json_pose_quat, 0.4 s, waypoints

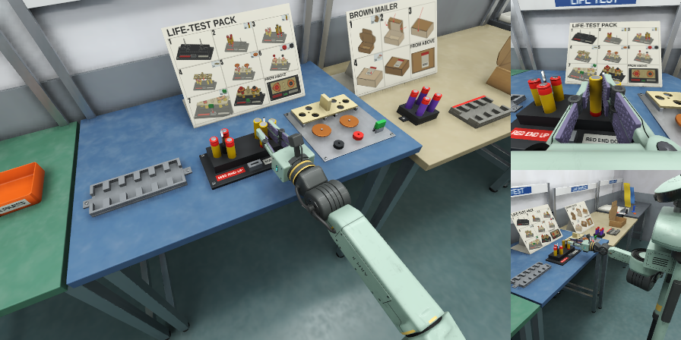R 771 -325 90, 100 7 1, 7 -100 0, 21. Base. Camera 302 -112 517, 63 -23 -74, -40 -92 -5
{"arm": {"position": [0.771, -0.325, 0.090], "rotation": [0.027, -0.703, -0.025, -0.711], "gripper": 0.021}, "base": [0.000, 0.000, 0.000]}

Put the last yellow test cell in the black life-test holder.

{"arm": {"position": [0.771, -0.324, 0.075], "rotation": [0.028, -0.702, -0.025, -0.711], "gripper": 0.018}}
